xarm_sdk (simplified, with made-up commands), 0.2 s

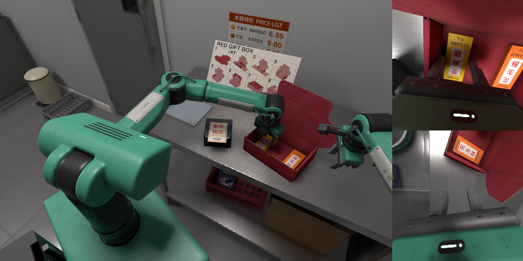R 677 -167 188, 16 21 -96, 77 58 26, 40. L 703 94 43, 11 5 -99, 6 -100 -5, 57. Base. Camera 69 -255 828, 41 55 -73, 76 -64 -5
right.set_servo_cartesian([676.7, -166.8, 187.8, 165.1, -3.9, 128.1])
right.set_gripper_position(313)
left.set_servo_cartesian([703.0, 93.5, 42.9, -177.2, -6.4, 2.9])
left.set_gripper_position(443)
base.move(0.0, 0.0, 0.0)

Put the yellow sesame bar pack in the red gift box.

right.set_servo_cartesian([675.9, -166.9, 188.4, 165.1, -3.8, 128.1])
left.set_servo_cartesian([701.8, 92.5, 98.0, -177.1, -6.4, 2.9])
